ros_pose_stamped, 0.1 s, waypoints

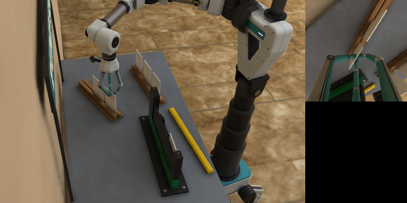R 603 -220 124, 0 0 -100, -96 -27 0, 0, tips 0 -7 199, 4 3 199, -4 3 199. Base. Camera 956 919 1174, -33 -66 -68, -91 40 5
pose: {position: {x: 0.6035, y: -0.2200, z: 0.1237}, orientation: {x: 0.798, y: -0.603, z: 0.000, w: 0.000}}
gripper: {position: 0.0000}
thumb: {thumb_x: 0.0000, thumb_y: -0.0073, thumb_z: 0.1987}
index: {index_x: 0.0043, index_y: 0.0033, index_z: 0.1991}
middle: {middle_x: -0.0040, middle_y: 0.0034, middle_z: 0.1989}
base: {forward: 0.0000, left: 0.0000, turn_left: 0.000}

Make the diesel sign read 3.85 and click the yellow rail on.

pose: {position: {x: 0.6037, y: -0.2202, z: 0.1572}, orientation: {x: 0.798, y: -0.603, z: 0.000, w: 0.000}}
gripper: {position: 0.0156}
thumb: {thumb_x: 0.0000, thumb_y: 0.0089, thumb_z: 0.1922}
index: {index_x: -0.0145, index_y: -0.0091, index_z: 0.1898}
middle: {middle_x: 0.0140, middle_y: -0.0097, middle_z: 0.1899}
base: {forward: 0.0000, left: -0.0006, turn_left: 0.000}
